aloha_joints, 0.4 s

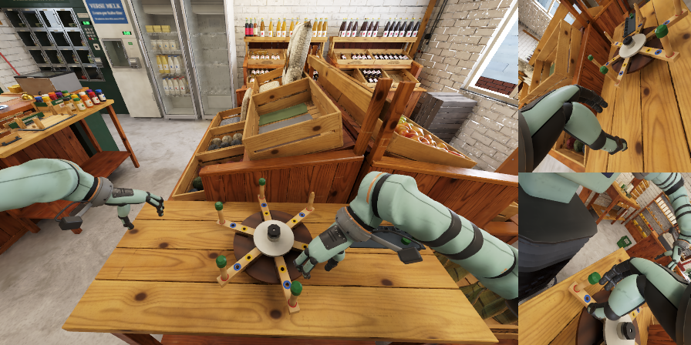R joints 47 54 -30 129 129 -101 1, 325 -115 1013, 0 -1 -100, -24 97 -1, 34, tips 13 16 104, 17 63 105, 3 62 105. L joints 75 96 -78 114 125 -46 -14, 452 305 1011, 0 0 -100, -63 77 0, 58, tips 13 -3 105, 18 -75 105, 3 -75 105. Torso joints 271. Base. Head 1 32. Camera 134 3 1412, 79 1 -61, 1 -100 0
[1.314, 1.672, -1.361, 1.982, 2.187, -0.805, -0.239, 0.73, 0.013, -0.003, 0.105, 0.018, -0.075, 0.105, 0.003, -0.075, 0.105, 0.820, 0.935, -0.525, 2.248, 2.251, -1.758, 0.018, 0.42, 0.013, 0.016, 0.104, 0.017, 0.063, 0.105, 0.003, 0.062, 0.105, 0.271, 0.000, 0.000, 0.000, 0.013, 0.558]

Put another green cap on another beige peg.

[1.315, 1.671, -1.361, 1.981, 2.187, -0.806, -0.238, 0.73, 0.013, -0.004, 0.105, 0.017, -0.075, 0.105, 0.003, -0.074, 0.106, 0.605, 1.105, -0.295, 2.097, 2.314, -1.763, -0.166, 0.42, 0.013, 0.016, 0.104, 0.017, 0.063, 0.105, 0.003, 0.062, 0.105, 0.271, 0.000, 0.000, 0.000, 0.013, 0.558]
